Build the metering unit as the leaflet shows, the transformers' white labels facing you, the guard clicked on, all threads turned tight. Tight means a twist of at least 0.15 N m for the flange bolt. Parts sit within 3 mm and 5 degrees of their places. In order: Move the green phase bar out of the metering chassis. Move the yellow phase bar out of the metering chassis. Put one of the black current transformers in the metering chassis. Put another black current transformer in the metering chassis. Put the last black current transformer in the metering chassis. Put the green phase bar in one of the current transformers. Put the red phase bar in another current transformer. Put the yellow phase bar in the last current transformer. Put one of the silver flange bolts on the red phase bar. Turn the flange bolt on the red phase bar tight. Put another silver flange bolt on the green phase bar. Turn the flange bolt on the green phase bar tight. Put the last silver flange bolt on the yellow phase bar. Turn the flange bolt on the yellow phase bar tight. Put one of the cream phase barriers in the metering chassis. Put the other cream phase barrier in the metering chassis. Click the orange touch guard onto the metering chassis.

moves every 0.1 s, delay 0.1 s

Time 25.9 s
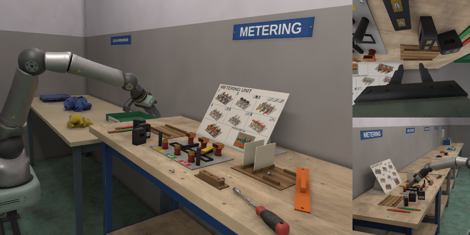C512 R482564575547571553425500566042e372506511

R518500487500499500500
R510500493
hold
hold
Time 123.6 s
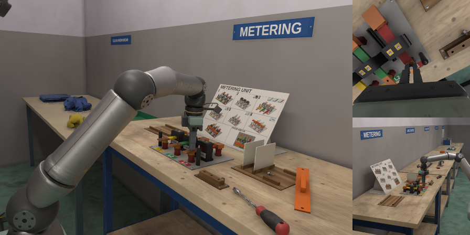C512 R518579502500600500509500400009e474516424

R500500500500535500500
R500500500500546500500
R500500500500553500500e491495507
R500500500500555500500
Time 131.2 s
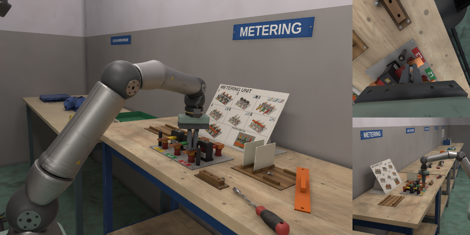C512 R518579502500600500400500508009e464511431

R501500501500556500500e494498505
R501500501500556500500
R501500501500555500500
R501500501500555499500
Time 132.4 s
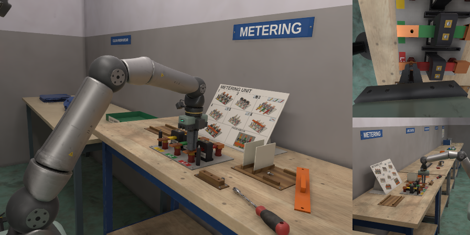C512 R518580502500600500582500558009e455508439

R501500500500555500500
R501500500500552500500
R500500500500546500500
R500500499499534500500
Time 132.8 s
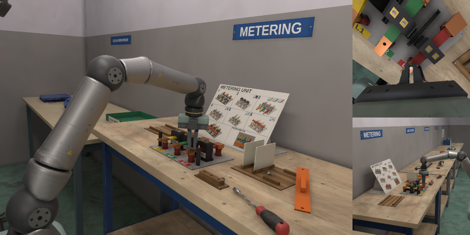C512 R518580502500600500596500473009e452508442

R500500499499517500500
R500500500500504500510
R500500500500500500508
hold
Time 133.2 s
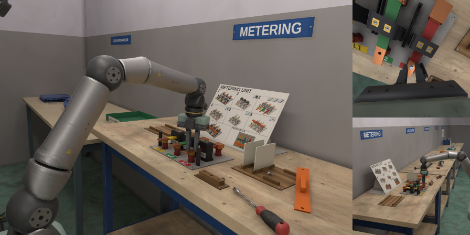C512 R518580502500600500591500459019e452508442

R500500500
R500500500500494500500
R500500500500479500500
R500500500500465500500
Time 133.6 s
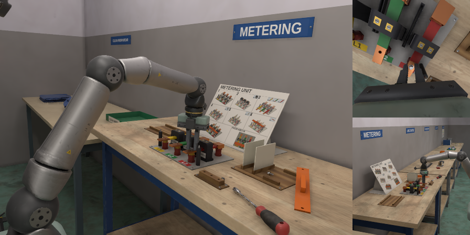C512 R518580502500600500596500473017e452508442

R500500500500454500500
R500500500500447500500
R500500500500445500500
R500500500500445500500e508501491
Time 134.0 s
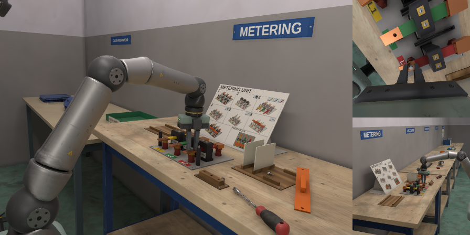C512 R518579502500600500588500547017e454509440

R500500499500445500500
R500500499500444500500
R500500501500444500500
R500500500500445500500
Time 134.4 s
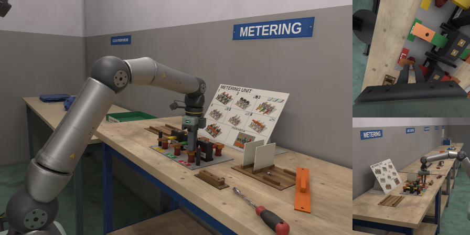C512 R518579502500600500533500594017e457509437

R500500500500445500500
R500500500500445500500
R500500500500445500500
R500500500500445500500
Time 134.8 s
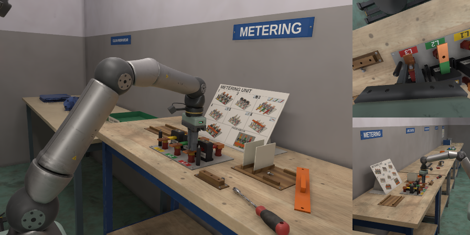C512 R518580502500600500451500587017e459509435

R500500500500444500500e510503491
R500500500500444500500
R500500499500445500500
R500500500500445500500
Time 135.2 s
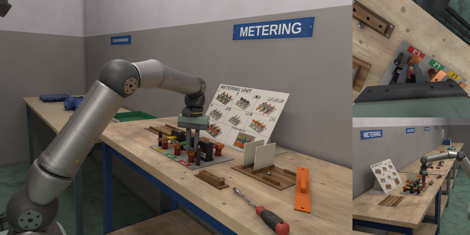C512 R518579502500600500401500510017e464511430

R500500500500445500500
R500501500500445500500
R500500500500444500500e512506491
R500500500500444500500
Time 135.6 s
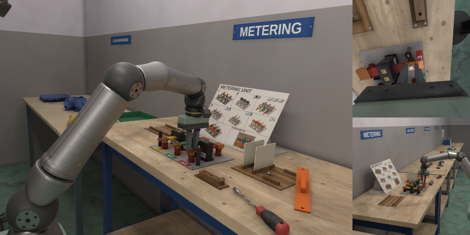C512 R518579502500600500427500432017e469513427

R500500500500445500500
R500500500500448500500
R501500500500455500500
R500500500500467500500
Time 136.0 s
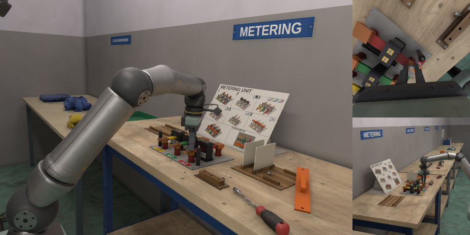C512 R519579502500600500496500400017e473516424

R499501500500483500500
hold
R500500500
hold
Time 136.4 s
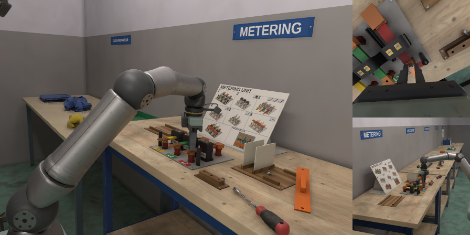C512 R518580502500600500511500401017e474516424

R500500500500500500483
hold
hold
hold
R500500500500506500500
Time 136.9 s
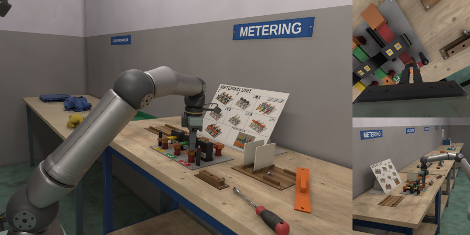C512 R518580502500600500511500401009e474516424

R500500500500521500500
R500500500500536500500e494496503
R500500500500547500500
R500500500500552500500
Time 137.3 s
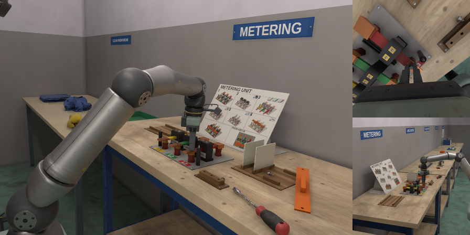C512 R518580502500600500480500402009e472515425

R500500500500555500500
R500500500500555500500
R500500500500555500500
R500500500500555500500
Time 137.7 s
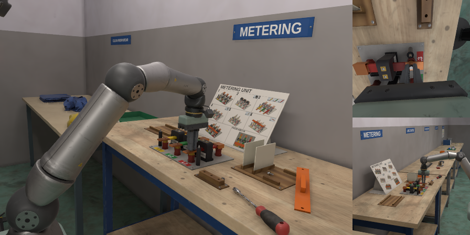C512 R518580502500600500410500457009e466512429

R500500500500555500500e493497506
R501500500499556500500
R501500500499556500500
R501500500500555500500
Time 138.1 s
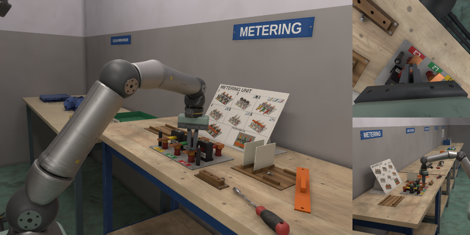C512 R518580502500600500408500539009e462510432

R501500500500555499500
R501500500500555499500
R501500500500556500500
R501500500500556500500
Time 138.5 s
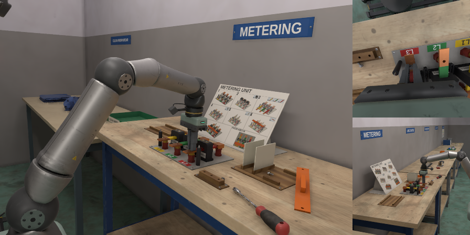C512 R518580502500600500469500595009e459509435

R501500500500555500500
R501500500500555500500e496499504
R501500500500556500500
R501500500500555500500
